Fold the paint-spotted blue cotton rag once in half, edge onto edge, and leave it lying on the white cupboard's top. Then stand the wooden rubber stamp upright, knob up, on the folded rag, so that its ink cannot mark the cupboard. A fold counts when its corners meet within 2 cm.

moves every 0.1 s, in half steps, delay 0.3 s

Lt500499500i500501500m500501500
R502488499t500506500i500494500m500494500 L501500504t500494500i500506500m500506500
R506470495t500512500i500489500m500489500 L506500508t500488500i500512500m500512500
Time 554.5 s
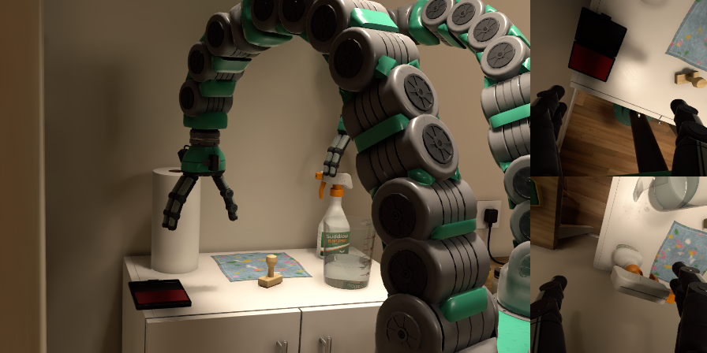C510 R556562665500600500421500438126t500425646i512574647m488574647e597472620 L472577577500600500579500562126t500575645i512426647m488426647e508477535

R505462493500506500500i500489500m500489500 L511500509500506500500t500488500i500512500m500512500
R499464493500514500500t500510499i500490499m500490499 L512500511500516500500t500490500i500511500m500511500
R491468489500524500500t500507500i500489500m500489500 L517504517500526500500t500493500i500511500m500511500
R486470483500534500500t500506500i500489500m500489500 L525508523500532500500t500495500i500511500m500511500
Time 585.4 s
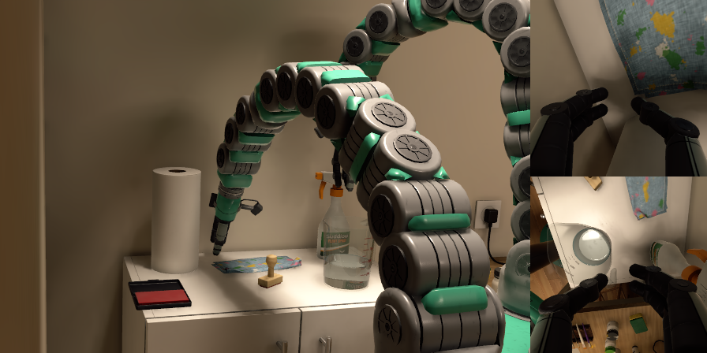C510 R550565632500600500476500597026t500478646i512521647m488521647e590464594 L476607644481593533500533406027t500524646i512479647m488479646e513509572

L500498497499498498500t500503500i500497500m500497500
L506482492497488497500t500508500i500491500m500491500
L515466484495478494500t500514500i500486500m500486500
L536460462492468488500t500514500i500486500m500486500
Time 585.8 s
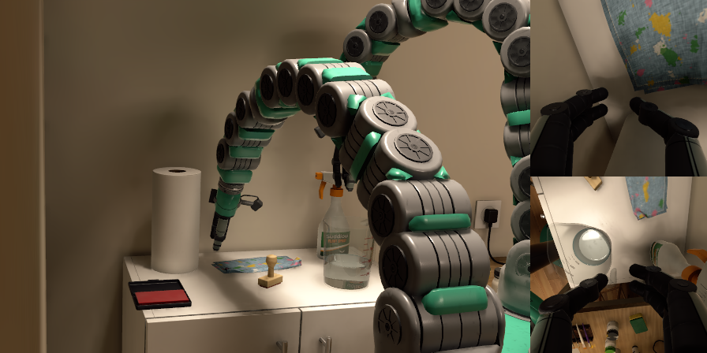C510 R550565632500600500476500597026t500478646i512521647m488521647e590464594 L476606643481593531502532405029t500524646i512478647m488478647e513509572

L554464436489460483500i500490500m500490500
L564466424487456482500e531448469
L567468425487456482500e528450465
L579480407482448479500e523452459
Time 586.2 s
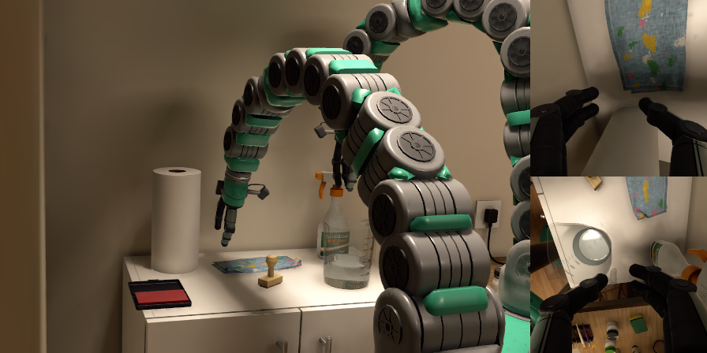C510 R550565632500600500476500597026t500478646i512521647m488521647e590464594 L483599635482596523525527407056t500537646i512464647m488464647e518501569

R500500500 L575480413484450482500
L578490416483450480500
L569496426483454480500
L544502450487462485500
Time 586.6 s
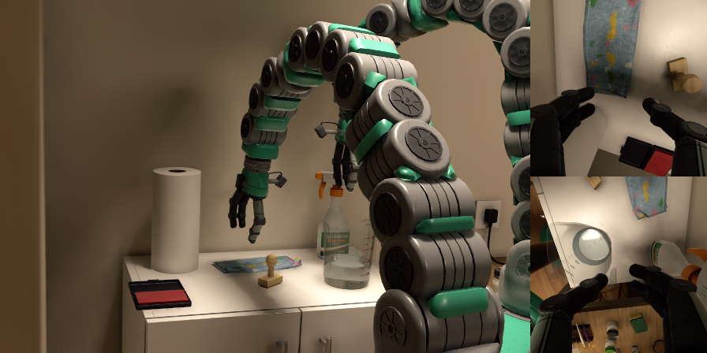C510 R550565632500600500476500597026t500478646i512521647m488521647e590464594 L497593619489599511555516418059t500539646i512462647m488462647e525491561

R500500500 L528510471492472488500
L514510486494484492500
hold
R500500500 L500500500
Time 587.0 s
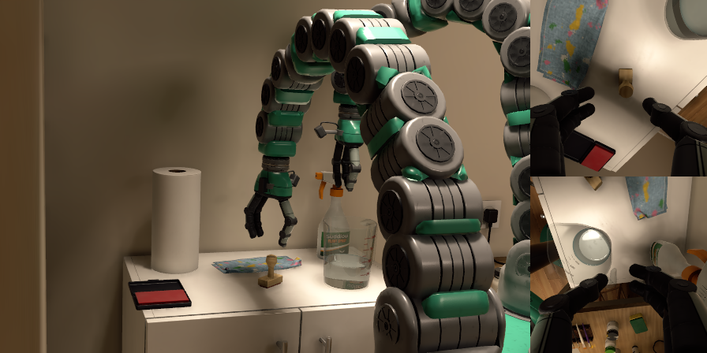C510 R550565632500600500476500597026t500478646i512521647m488521647e590464594 L508594607499600501578501438059t500539646i512462647m488462647e527487557

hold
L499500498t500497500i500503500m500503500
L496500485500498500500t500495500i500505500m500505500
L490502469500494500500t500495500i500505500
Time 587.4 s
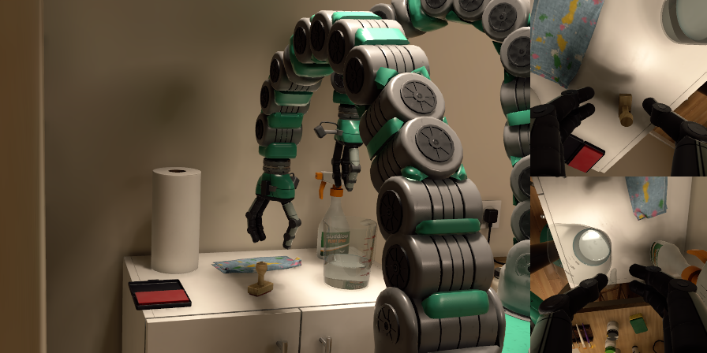C510 R550565632500600500476500597026t500478646i512521647m488521647e590464594 L509594606500600500579500438059t500539646i512462647m488462647e527488558

L482508455500492500500t500495500i500505500m500505500
L480516446500492500500t500495500i500505500m500505500
L482526455500492500500t500497499i500503499m500502499
L487540469500494500500t500493499i500505499m500505499
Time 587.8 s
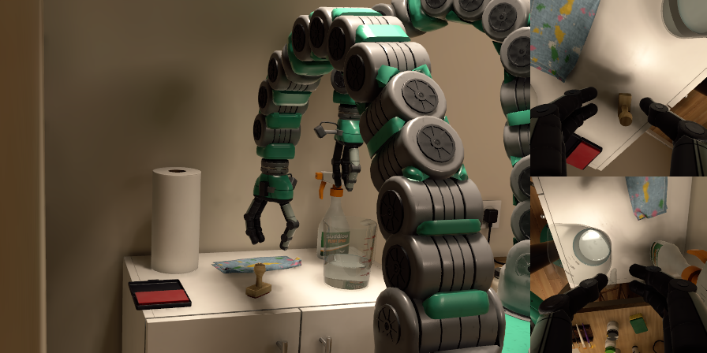C510 R550565632500600500476500597026t500478646i512521647m488521647e590464594 L507595600500600500581500441050t500534646i512467647m488467647e525486554

L494558484t500498500i500501500m500501500
L496566495t500496500i500503500m500503500
L499562498t500502501i500500501m500500501
L500552500t500502500
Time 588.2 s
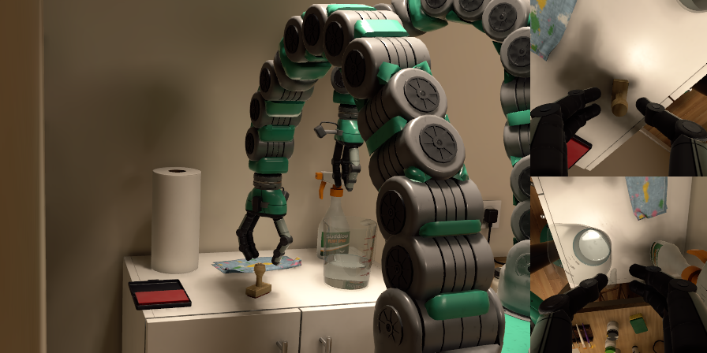C510 R550565632500600500476500597026t500478646i512521647m488521647e590464594 L504604593500600500583500445040t500528645i512472646m488471646e522490552

L500536500i500499500
L502522499
hold
L500502500
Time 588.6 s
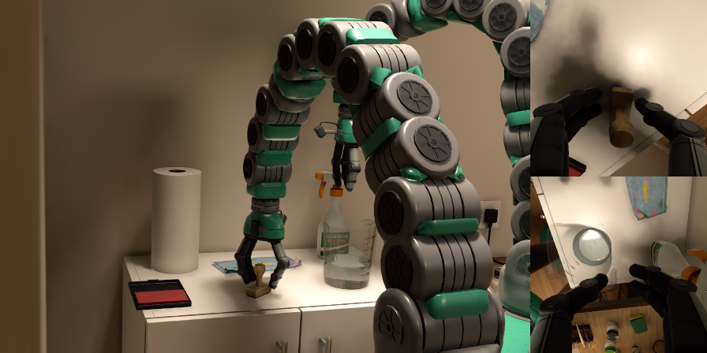C510 R550565632500600500476500597026t500478646i512521647m488521647e590464594 L504615593500600500583500445042t500530645i512471647m488471647e520497556

L500500500
hold
Lt500498500i500503500m500503500
Lt500495500i500505500m500506500
hold
Lt500495500i500505500m500506500
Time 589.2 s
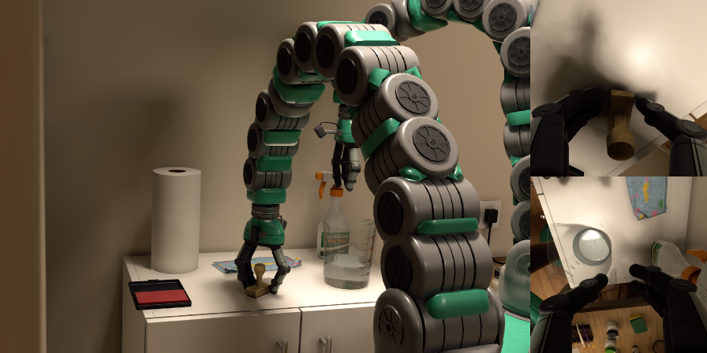C510 R550565632500600500476500597026t500478646i512521647m488521647e590464594 L504616593500600500583500445040t500530645i512472646m488472647e520497556

Lt500495500i500505500m500506500
Lt500495500i500505500m500506500
Lt500495500i500505500m500506500
Lt500501500i500505500m500501500
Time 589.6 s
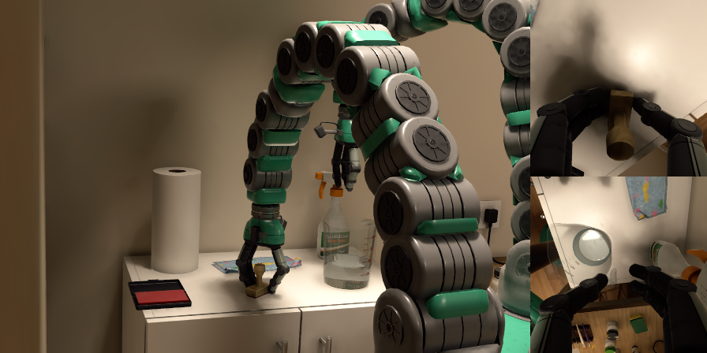C510 R550565632500600500476500597026t500478646i512521647m488521647e590464594 L504616593500600500583500445028t500524645i512478646m488479647e520497556

Lt500498499i500501499m500503499
Lt500493498i500504499m500506498
Lt500488496i500505498m500508497
Lt500488496i500507498m500509497
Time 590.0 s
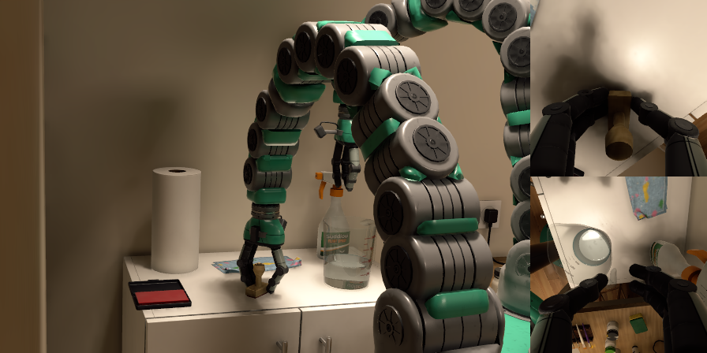C510 R550565632500600500476500597026t500478646i512521647m488521647e590464594 L504616593500600500583500445026t500524646i512481647m488481647e520497556

L500496500i500508498
L500480506
L498464520m500510497
L497466555500506500500
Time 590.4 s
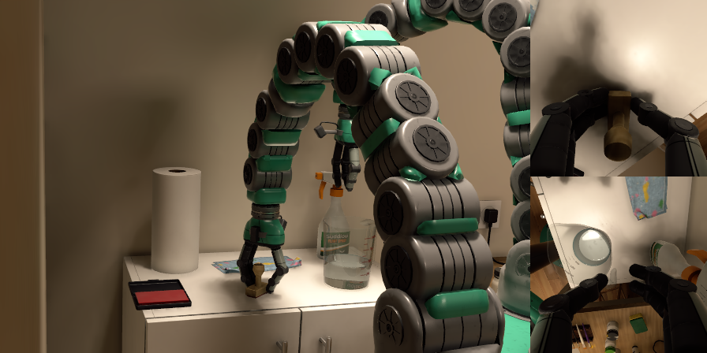C510 R550565632500600500476500597026t500478646i512521647m488521647e590464594 L504615593500600500583500445023t500521645i512481646m488481647e520497556

L497478592500514500500
L498492609500522500500
L496500613500526500500
L497500610500526500500
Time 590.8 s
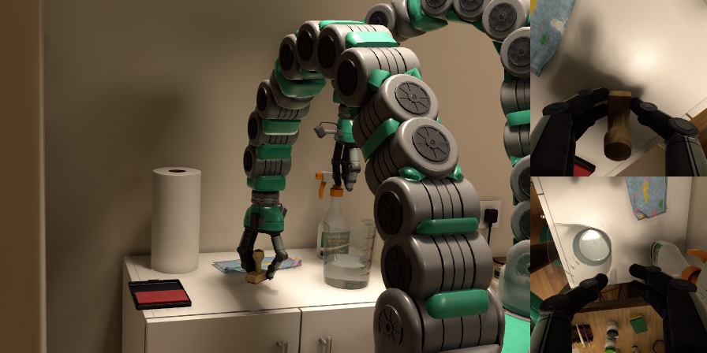C510 R550565632500600500476500597026t500478646i512521647m488521647e590464594 L503609604500600500581500441023t500521645i512481647m488481647e521497561

L497500608503526500500
L497504602503528500500
L497512592503528500500
L499526561501522502500
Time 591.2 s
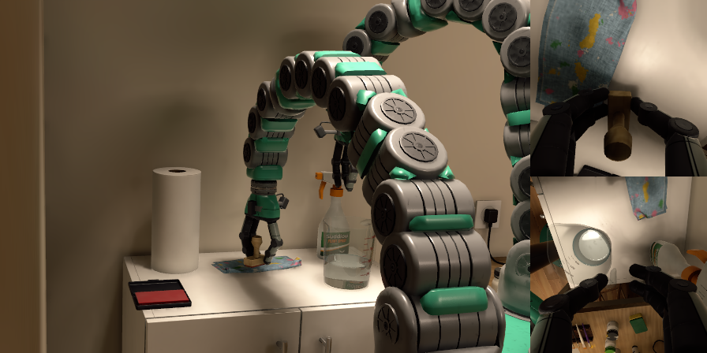C510 R550565632500600501476499597026t500478646i512521647m488521647e590464594 L502609628500600499568499426023t500521645i512481647m488481647e522508577

L499532530501518502500
L499526511503510500500
L500516503503504500500
hold
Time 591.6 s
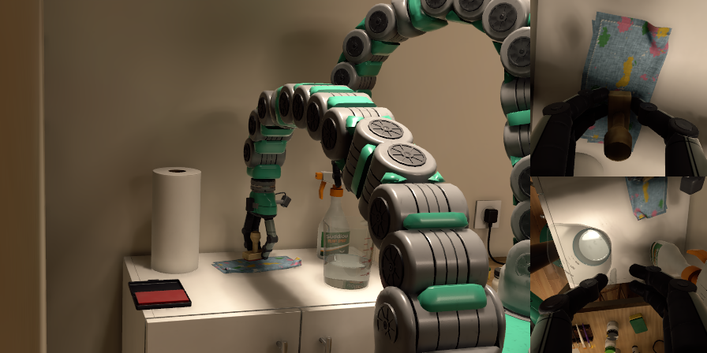C510 R550565632500600500476500597026t500478646i512521647m488521647e590464594 L502614642500600499553499415023t500521645i512481647m488481647e522520587

hold
L500500500
hold
Lt500492498i500506498m500507498
